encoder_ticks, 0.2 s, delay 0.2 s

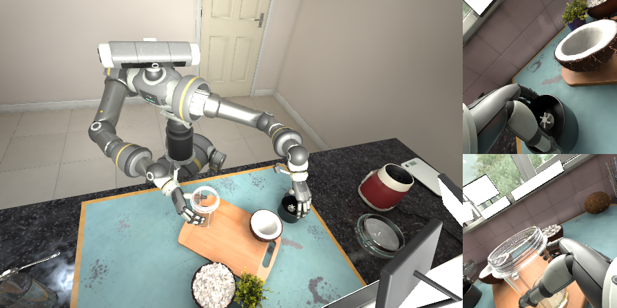R joints 96 -20 -87 66 -134 19 -77, 532 444 89, -41 85 -34, 90 44 0, 74, tips 13 -5 105, 17 82 105, 3 82 105, -11 81 102, -23 76 91. L joints -38 54 83 95 68 -70 13, 334 725 55, 0 0 -100, -71 -71 0, 81, tips 13 11 103, 17 -90 104, 3 -89 105, -11 -85 102, -23 -85 88. Torso joints 163. Camera 897 622 754, -69 -22 -70, -42 90 14
3145,1822,1062,2797,520,2261,1169,74,13,-5,105,17,82,105,3,82,105,-11,81,102,-23,76,91,1610,2659,2996,3125,2819,1255,2191,81,13,11,103,17,-90,104,3,-89,105,-11,-85,102,-23,-85,88,163

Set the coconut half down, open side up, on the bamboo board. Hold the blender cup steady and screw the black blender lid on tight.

3145,1823,1062,2798,521,2262,1170,59,14,35,104,17,56,105,3,68,104,-10,74,103,-23,77,91,1601,2686,3078,3133,2829,1176,2196,72,14,-32,104,17,-67,108,4,-76,106,-10,-79,103,-24,-84,88,163
